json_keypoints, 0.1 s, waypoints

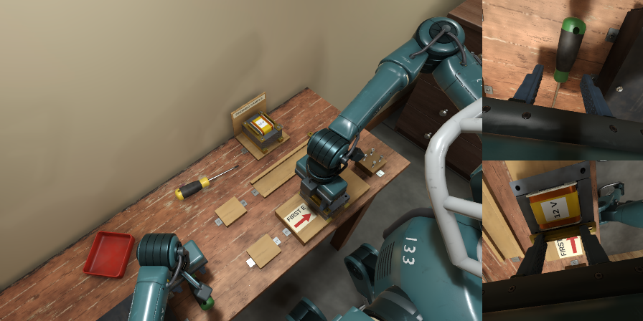R 332 -3 90, 0 0 -100, -100 1 0, 49. L 380 346 59, -1 -1 -100, 1 100 -1, 54. Base. Camera 143 298 787, 47 -28 -84, -61 -78 -9
{"right": {"points": [332.5, -3.6, 209.7, 366.9, -3.9, 89.7, 297.9, -3.1, 89.8]}, "left": {"points": [381.6, 347.9, 179.2, 380.3, 383.3, 58.7, 379.6, 309.0, 59.8]}, "base": [0.0, 0.0, 0.000]}

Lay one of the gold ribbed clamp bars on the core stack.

{"right": {"points": [332.6, -5.5, 205.6, 362.9, -5.7, 85.7, 302.6, -5.1, 85.5]}, "left": {"points": [381.5, 348.8, 179.9, 380.2, 384.2, 59.3, 379.4, 309.9, 60.4]}, "base": [-0.5, -0.3, 0.000]}
